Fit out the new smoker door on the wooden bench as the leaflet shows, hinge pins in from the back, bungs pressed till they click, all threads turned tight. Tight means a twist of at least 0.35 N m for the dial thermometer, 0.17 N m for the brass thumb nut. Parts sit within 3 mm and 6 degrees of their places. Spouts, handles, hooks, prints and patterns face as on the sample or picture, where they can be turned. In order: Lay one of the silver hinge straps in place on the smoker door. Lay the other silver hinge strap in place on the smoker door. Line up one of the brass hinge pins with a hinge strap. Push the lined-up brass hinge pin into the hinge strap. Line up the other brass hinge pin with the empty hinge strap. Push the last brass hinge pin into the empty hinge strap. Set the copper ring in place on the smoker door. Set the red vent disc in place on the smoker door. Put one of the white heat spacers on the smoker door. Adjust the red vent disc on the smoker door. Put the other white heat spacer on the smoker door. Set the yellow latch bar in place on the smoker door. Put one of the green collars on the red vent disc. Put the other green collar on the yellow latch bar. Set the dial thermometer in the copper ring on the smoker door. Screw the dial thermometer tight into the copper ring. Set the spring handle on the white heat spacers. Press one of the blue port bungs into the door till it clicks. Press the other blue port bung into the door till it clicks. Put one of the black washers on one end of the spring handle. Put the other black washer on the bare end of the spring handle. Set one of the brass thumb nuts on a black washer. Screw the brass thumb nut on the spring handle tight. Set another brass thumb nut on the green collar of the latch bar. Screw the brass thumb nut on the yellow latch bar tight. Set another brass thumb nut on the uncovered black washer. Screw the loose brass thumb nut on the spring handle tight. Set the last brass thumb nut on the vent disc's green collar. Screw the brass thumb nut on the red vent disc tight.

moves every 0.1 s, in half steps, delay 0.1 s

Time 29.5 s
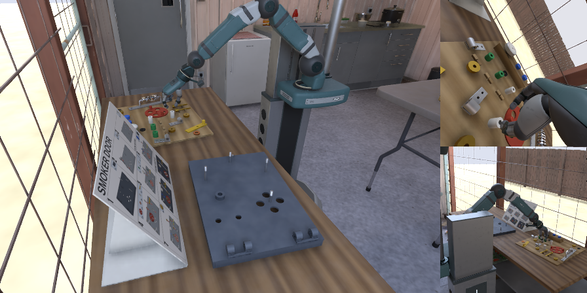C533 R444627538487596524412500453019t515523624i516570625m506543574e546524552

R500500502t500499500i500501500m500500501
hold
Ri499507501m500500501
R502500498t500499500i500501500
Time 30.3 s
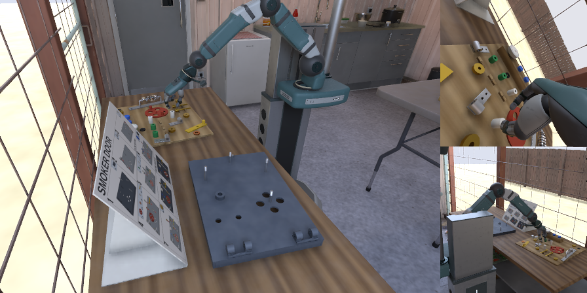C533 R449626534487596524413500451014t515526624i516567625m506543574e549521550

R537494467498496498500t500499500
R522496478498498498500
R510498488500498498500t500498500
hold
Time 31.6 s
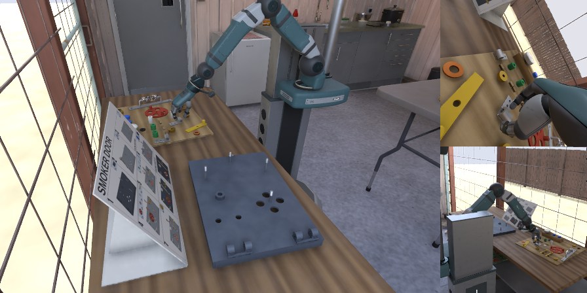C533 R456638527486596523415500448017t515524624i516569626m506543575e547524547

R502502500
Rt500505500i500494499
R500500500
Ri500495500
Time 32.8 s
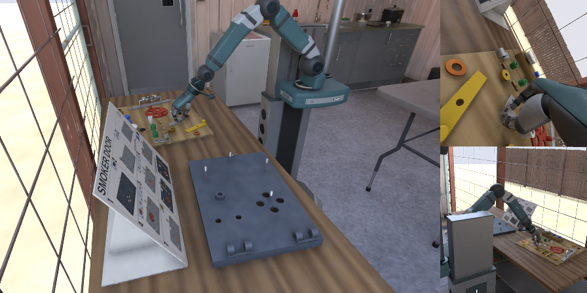C533 R456639527486596523415500448006t515534624i515567625m506543575e546524547

Rt501514495i502484496m500500497
Rt502519493i503480494m500500497
Ri503482494m500500497
Rt502519493i503482494m500500497
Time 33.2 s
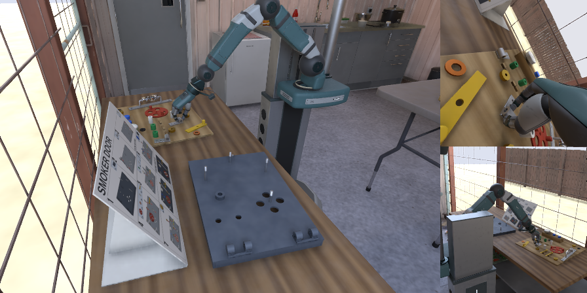C533 R456639527486596523415500448003t515535624i515563625m506543572e546524547

Rm500500497
Rm500500497
R500498500m500500497
R500490500
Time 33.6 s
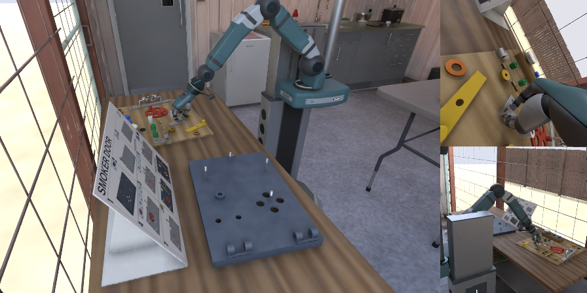C533 R456638527486596523415500448003t515536624i516563625m506543567e547524547

R500476500m500500497
R504448506
R510426514500502500500i502489496m500501497
R519416532500506500500t501510496i502489496
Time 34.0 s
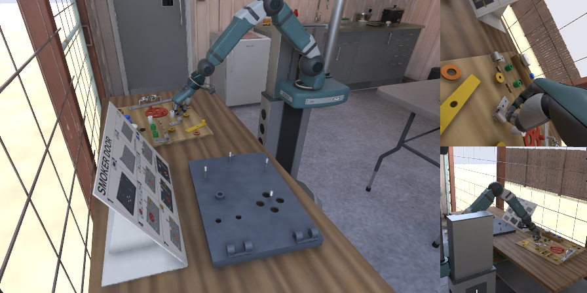C533 R456630528486596523415500448000t516545621i517555623m506544565e550521548

R529424549500508498500t499494504i499504503m500500510
R521456536t499495504i498503503
R508486514500502500500t499498503i499501502
Rt500502500i500496500
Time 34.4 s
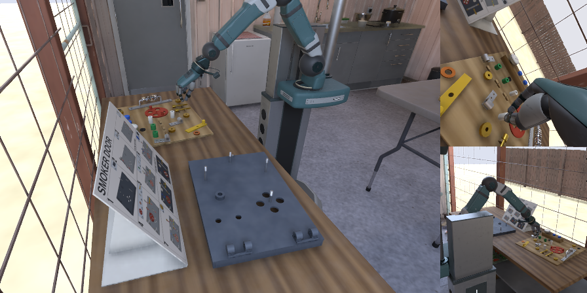C533 R461618535487596523413500452000t515540625i516558626m507543574e560512552

Ri501494500
Ri501494500
R498502498i500497499
R492512490500498500500t500496500i499503500
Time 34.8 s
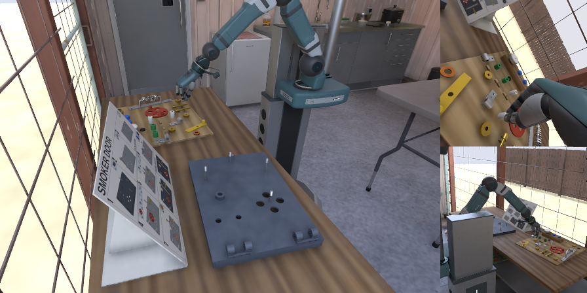C533 R461618535487596523412500452000t515541625i516553626m506544574e560513552

R484522484502496500500t500488500i499512500
R476532476502494502500t500484500i499515500
R472534472502494502500
R480526478
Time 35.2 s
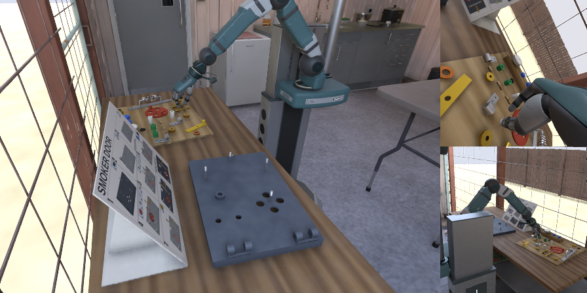C533 R456624531486596524414500448013t515527625i515567626m507544574e554517550

R490516486500498500500
R496506494500498502500
hold
R500500500
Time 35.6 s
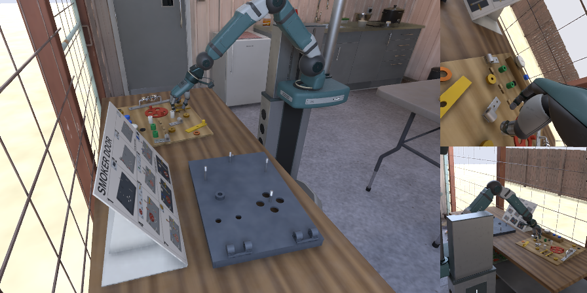C533 R454626529485596524415500447017t515525624i515569626m507544574e552519549

hold
R500506498
R502520496
R504538494500498500500
R504552494
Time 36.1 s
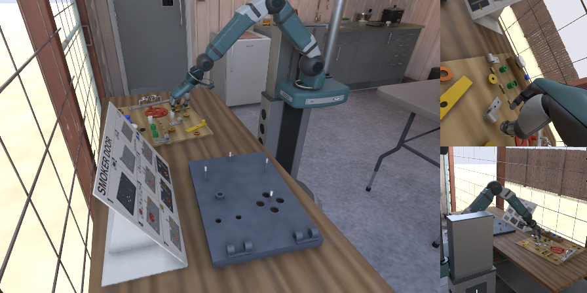C533 R455628528485596523415500447017t515525624i515569626m507544574e551520548

R502554494
R502542496
R502524498
R500510500
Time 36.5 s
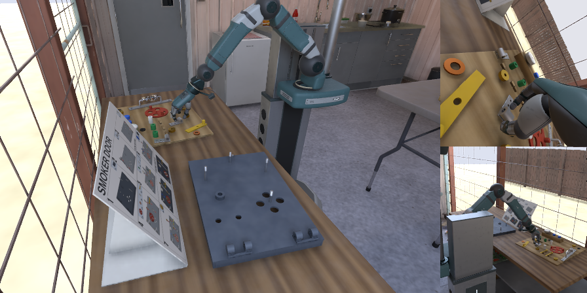C533 R455639527485596523416500446017t515525624i515569626m507544574e546525547

hold
hold
Rt500506500i500494500
hold
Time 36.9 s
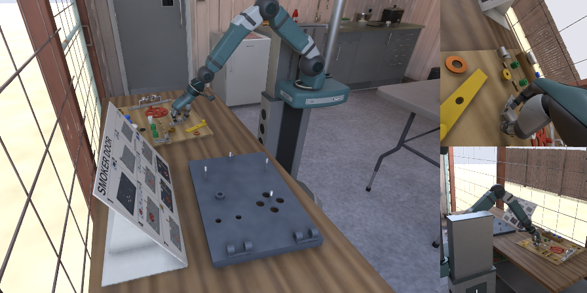C533 R455640527484596523416499446017t515525624i515569626m507544574e546525547

Rt500506500i500498500
Rt500502500i500495499
Rt501510497i502487496m500500498
Rt502517494i504479493m500500497
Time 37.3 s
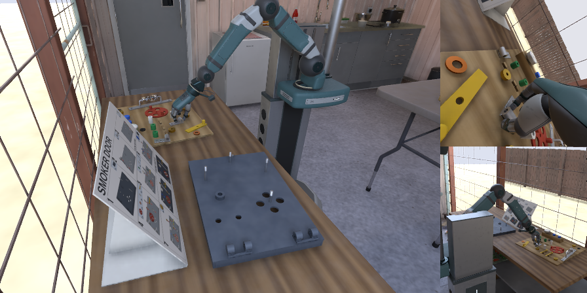C533 R455640527484596523416499446012t515528625i515567626m507544574e546525547

Rt502521493i504476492m500500497
Rm500500497
Rm500500497
Rt501521493m500500497
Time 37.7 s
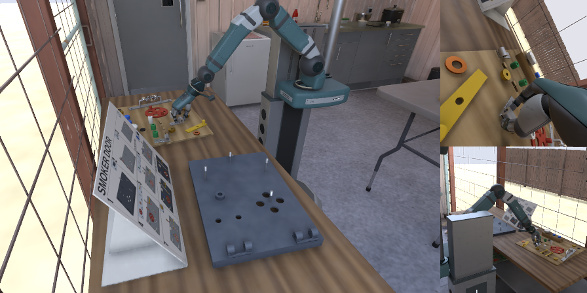C533 R455640527484596523416499446011t516529624i515565626m507544571e546525547

Rm500500497
R500498502
R500490504t500521493m500500497
R502472506
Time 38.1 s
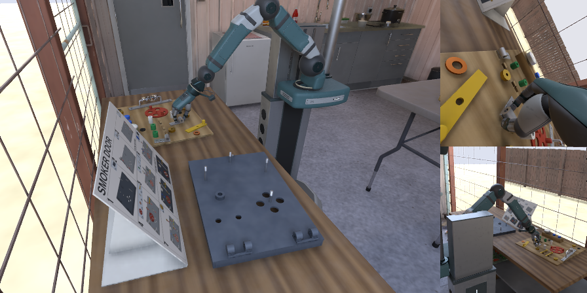C533 R455639527484596523416499446010t516530624i515565626m507544567e546525547

R504440510t501519494i504476491m500500497
R510418518500502500500t503518494
R521412536500506500500t503518494m500501498
R535426557500510500500t503519494
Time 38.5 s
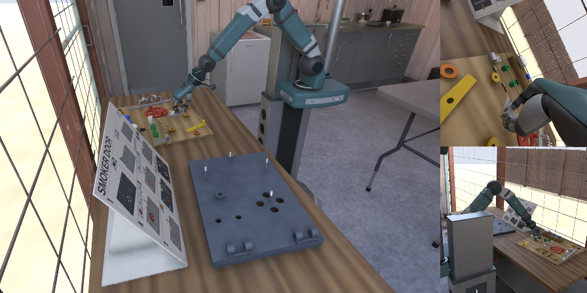C533 R458623532485596524414499448006t515532624i515561625m507544564e555516550

R547456575500514498500i503481493
R554484589500516498500
R556498593500518500500
R556502593500518500500
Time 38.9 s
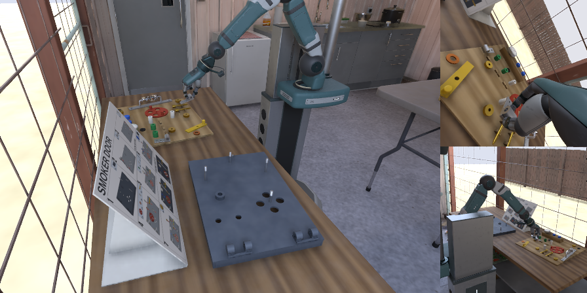C533 R469618550488596525409499459006t515532624i515561625m507545563e567508557

R552504589502518500500
R545506577502516498500
R531506555500512498500
R517504534
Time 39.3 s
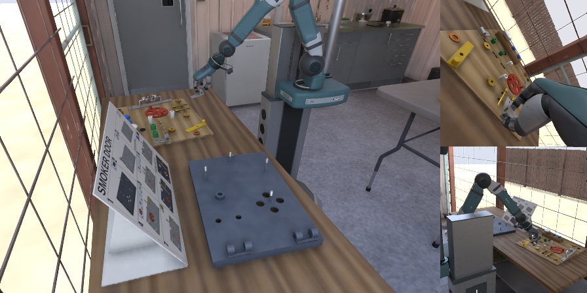C533 R479619564491596526405500468006t515533624i515561625m507545563e572506560

R508502518502502500500
hold
hold
hold
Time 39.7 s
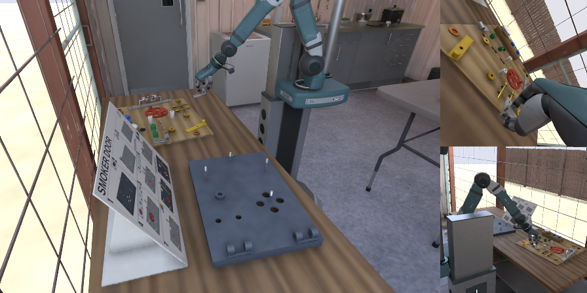C533 R480619567491596527405500470006t515533624i515561625m507545563e573505562

hold
B504500500
B510500500
B516500501
B522500501
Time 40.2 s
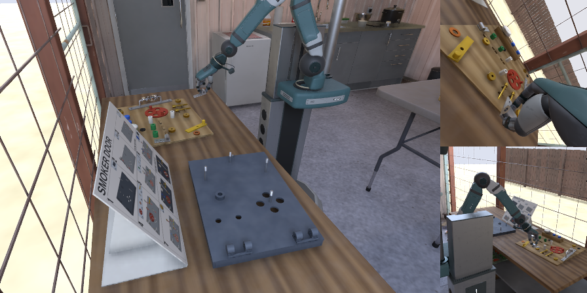C533 R481619566492596527405500470006t515533624i515561625m507545563e574505560

B528500502
B534500502
B539500502
B544500502
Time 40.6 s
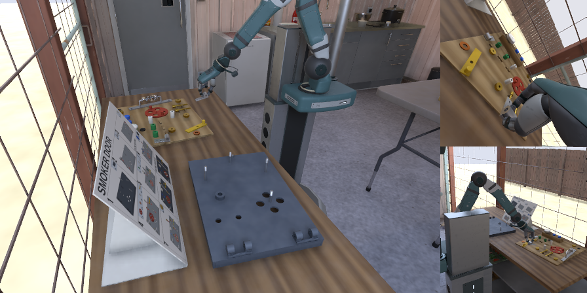C533 R485619551491596527405500470006t515533624i515561625m507545563e578505544

B548500502
B553500502
B557500503
B561500503
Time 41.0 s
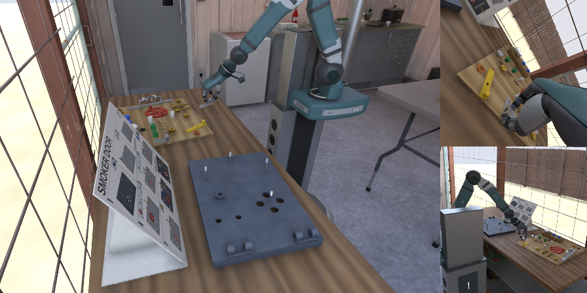C533 R490619533491596527405500469006t515533624i515561625m507545563e583505528

B564500503
B566500503
B568500504
B570500504
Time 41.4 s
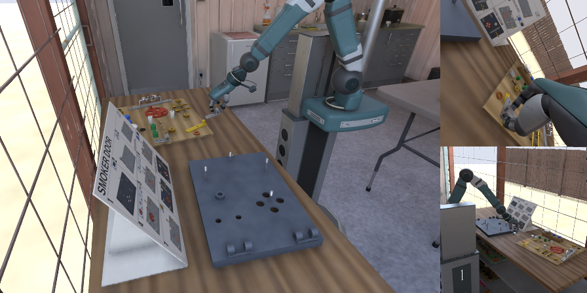C533 R500619501491596527405500468006t515533624i515561625m507545563e594505493

B572500503
B572500503
B572501504
B571501504
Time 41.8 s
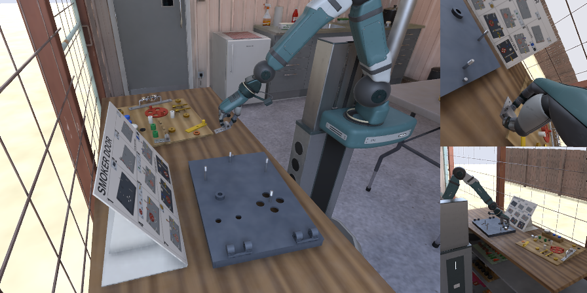C533 R509619469491596527405500467006t515533624i515561625m507545563e604505463

B571500502
B570500501
B567500503
B564500503
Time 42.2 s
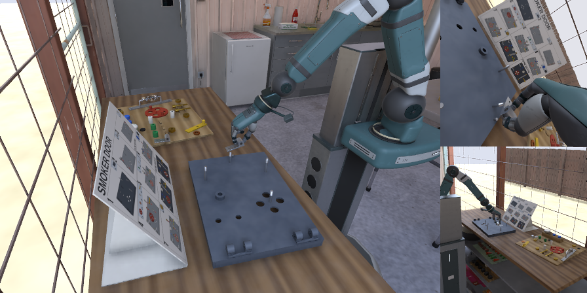C533 R518619442490596527406500467006t515533624i515561625m507545563e611505440

B562500503
B559500503
B555500503
B551500502
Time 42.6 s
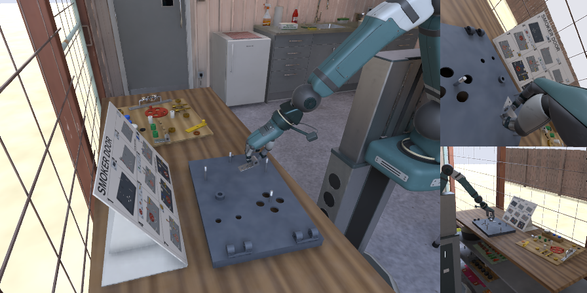C533 R527619415490596527406500466006t515533624i515561625m507545563e620505414

B546500502
B541500502
B535500502
B530500501
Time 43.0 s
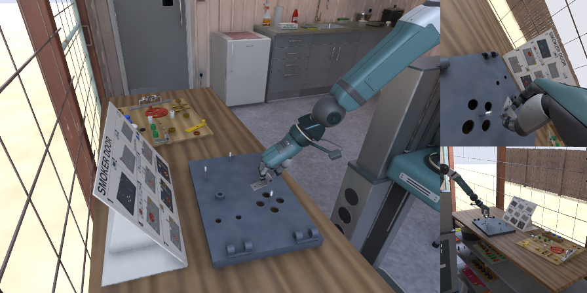C533 R534619394490596527406500465006t515533624i515561625m507545563e627505394

B525500501
B519500501
B513500501
B506500500
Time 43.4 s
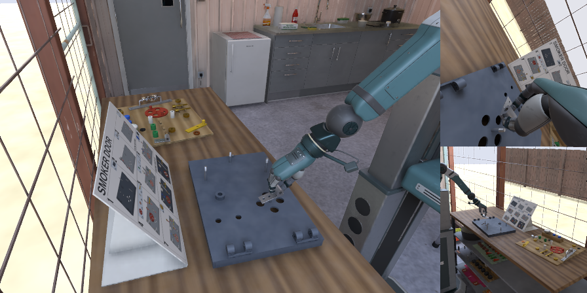C533 R538619383490596527406500465006t515533624i515561625m507545563e631505383

hold
hold
hold
hold
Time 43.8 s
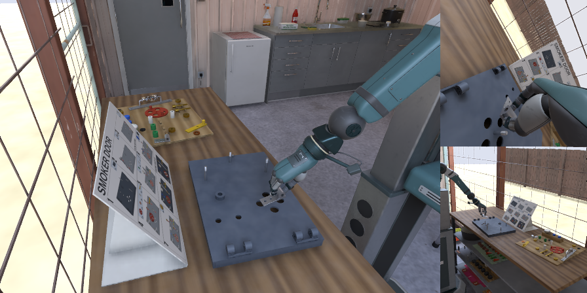C533 R538619382490596526406500465006t515533624i515561625m507545563e631505382

R500506492500498500500
R498516486
R496528482500496500500
R496534480500496500500
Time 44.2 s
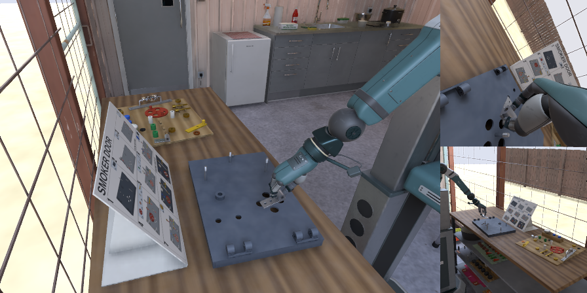C533 R538622380490596526407500464006t515533624i515561625m507545563e628506381

R498530486
R500520494
hold
hold
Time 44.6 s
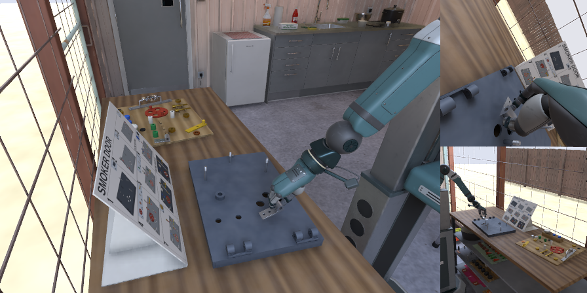C533 R538628378490596526407500462006t515533624i515561625m507545563e625508380

R500498500
hold
R500500500
R500510500
R500520500
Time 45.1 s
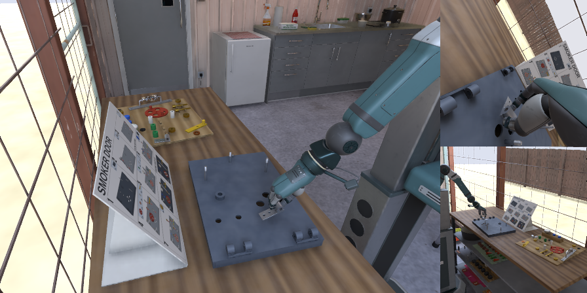C533 R538628378489596526407500462006t515533624i515561625m507545563e625508380

R500526500
R500528500
R500522500
R500516500t501515495i502486495
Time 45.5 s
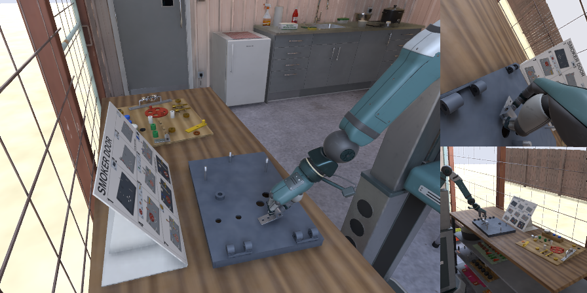C533 R538634378489596526407500462006t515532624i515561625m507545563e621511380

R500510500t500506499i501495499
R502506500t499500499i500502500
Rt499498499i500504500
Rt499497499i500506500
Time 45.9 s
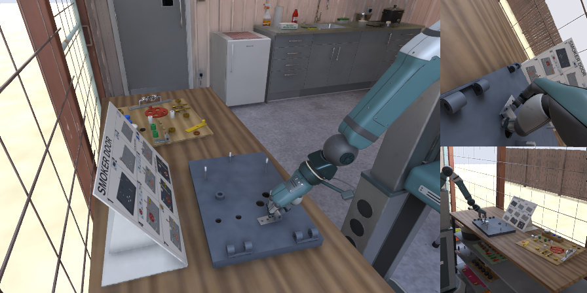C533 R538635378489596526407499462009t516530624i515562625m507545563e619512380

Rt500491500i500510500m500498503
Rt500493500i500511500m500499504
Rt500495501i500510501m500500506
Ri500506500m499500506
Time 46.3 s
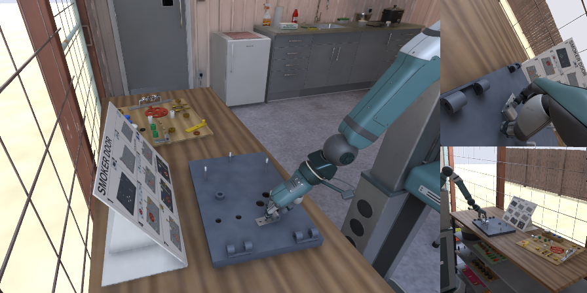C533 R538635378489596526407500462022t515522624i515573625m507544567e619512380

Rm499500506
Rm500500505
Ri499500501m500500503
Ri499499501
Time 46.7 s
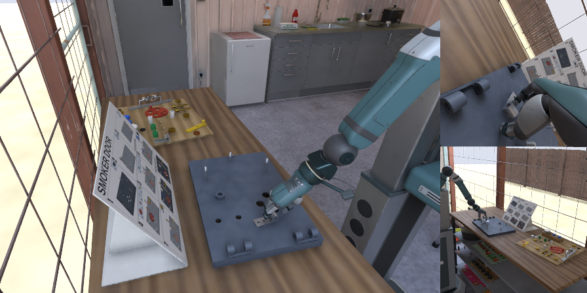C533 R538635378489596526407500462024t515521625i515576625m506544573e619512380

Ri500498501
R500502500i500497500
R498502502i500496500
R492500508
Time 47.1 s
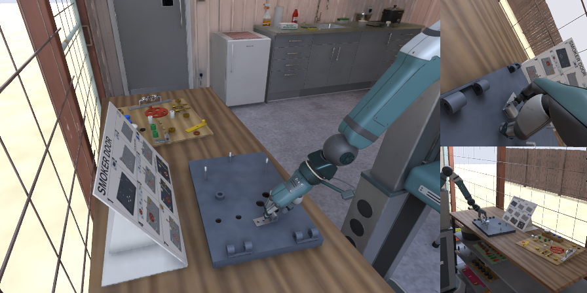C533 R537635378489596526407500462023t515521625i514574626m506544574e619512380

R482498514500504500500i501497500
R472500516498506500500i501498500
R468500513498506500500
R472502508496506498500
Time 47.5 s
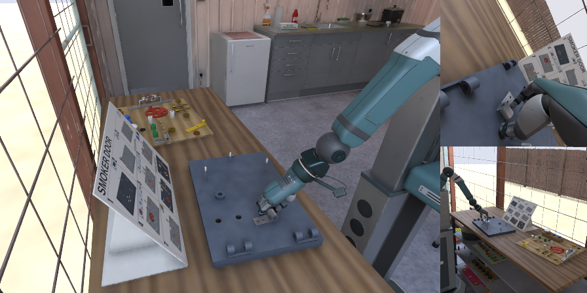C533 R533635380490596525406500465021t515521625i516571626m506544574e617513381

R478502500496506498500
R488500488494504500500i499500500
R500500480494504500500
R506500474494504498500
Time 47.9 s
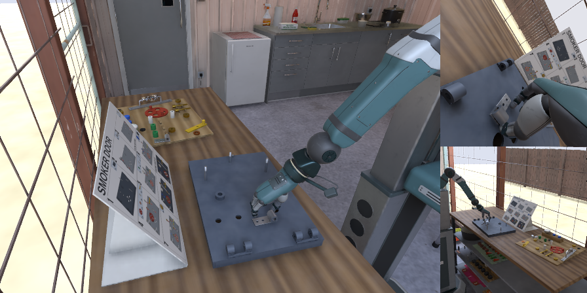C533 R529636379492597522405499469021t515521625i515571626m506544574e614515381

R509500470494502498500
R507500468492502498500
R503498468492504498500
R497498466492504498500
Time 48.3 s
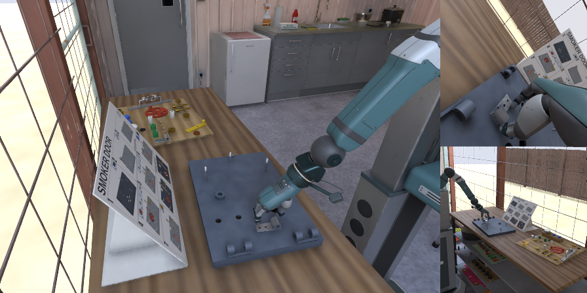C533 R531636372495598517404499471021t515521625i515572626m506544574e615514378

R495500466492502498500
R493502468494504498500
R489500470492504498500
R484498472492504498500
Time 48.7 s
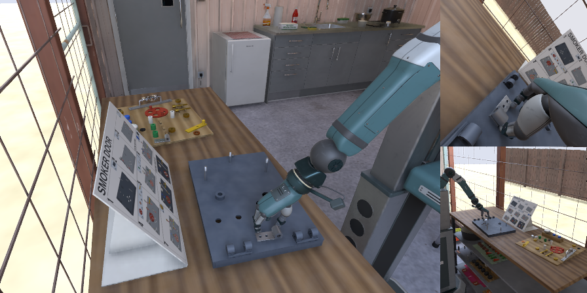C533 R529636365496599512404500474021t515521625i515572626m506544574e614515376

R482500472494504498500
R480500478494504498500
R484500484494504498500
R490500492
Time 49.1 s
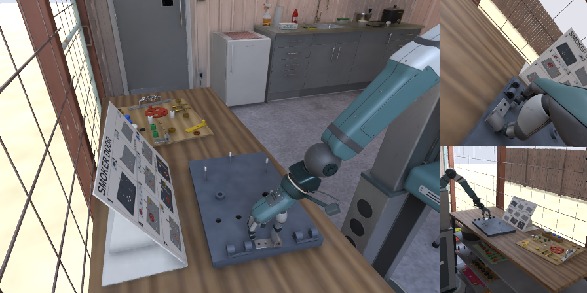C533 R525636360499600507403500477021t515521625i515572626m506544574e612517375

hold
hold
hold
R506496504500502498500t500490500i500511500
R512494510500502492500
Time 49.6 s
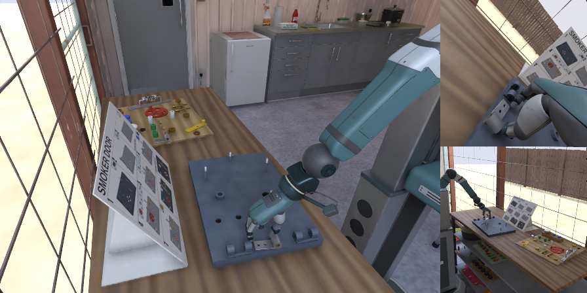C533 R525636359499600506403500478022t515521625i515572626m506544574e611518374

R520492512502502488500
R522490508502500486500
R520492492502498488500
R516496476502494492500
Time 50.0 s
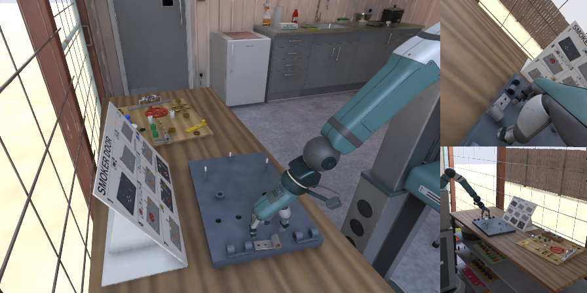C533 R529634361508599508403509479036t515512625i515582626m506544574e613516375

R511498462500492496500
R507500454500490498500
R505508468
R502514486
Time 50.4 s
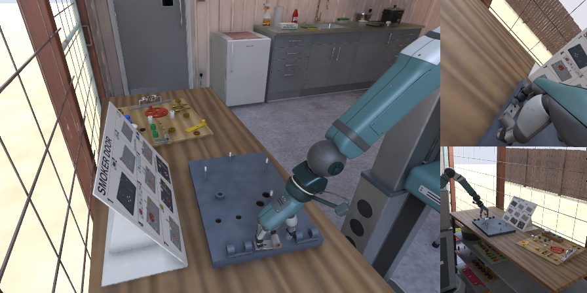C533 R532634353510599509405512473037t515511625i515582626m506544574e614516372

R498510502
R496504514500502500500
R496502522500504500500
R496502528500506500500
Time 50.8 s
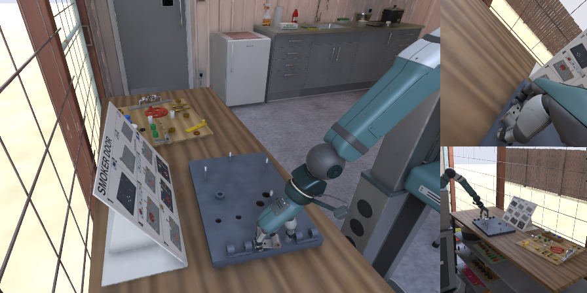C533 R531635354510599509404512473037t515511625i515582626m506544574e613516372

R497502532500508500500i500500499
R501502536500508500500
R507502538500508498500
R511500536500506498500
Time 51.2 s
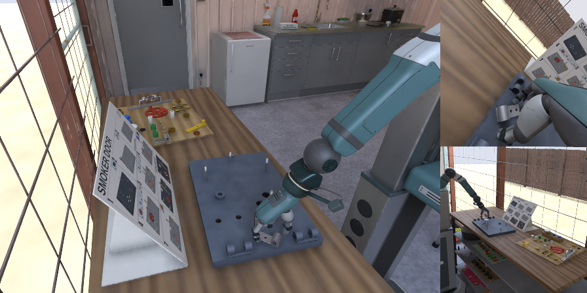C533 R531635362511599508403512479037t515511625i515582625m506544574e613516375

R517500532500506500500
R520500528500504500500
R520500522500504500500
R516498516t500505500i500495501
